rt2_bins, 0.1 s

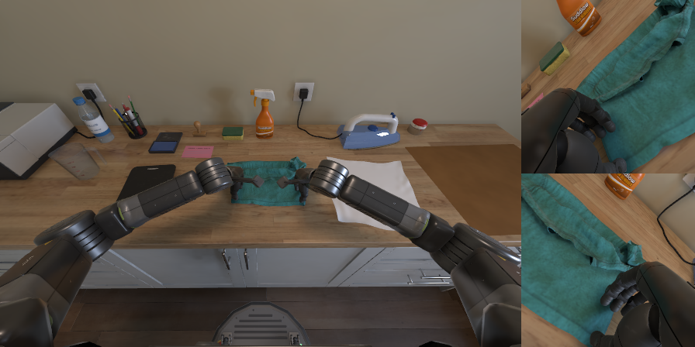R 464 -135 944, -1 0 -100, 100 7 -1, 33, tips 15 23 124, 21 71 125, 4 71 125, -13 71 121, -28 73 110. L 474 79 943, 0 0 -100, -99 14 0, 33, tips 15 -22 124, 21 -70 125, 4 -71 125, -12 -72 122, -27 -74 109. Base. Head 0 48. Camera 71 -1 1481, 67 0 -74, 0 -100 0

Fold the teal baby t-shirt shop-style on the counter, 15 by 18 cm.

0 128 128 128 128 128 128 169 128 128 128 128 128 128 128 128 128 128 128 128 128 128 128 127 128 128 128 128 128 167 128 128 128 128 128 128 128 128 128 128 128 128 128 128 128 128 128 128 128 128
